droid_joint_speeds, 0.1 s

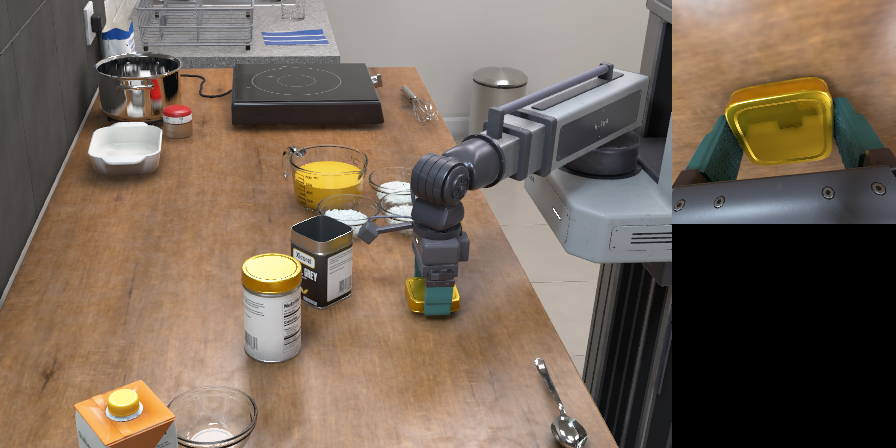R joints -42 37 37 0 -90 42, 402 316 21, 0 0 -100, 0 -100 0, 81. Torso joints 634. Camera 665 1523 738, -9 -89 -44, -100 9 2

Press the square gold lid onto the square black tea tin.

[0.00, 0.000, 0.000, 0.00, 0.00, 0.00, 0.25, 0.104]
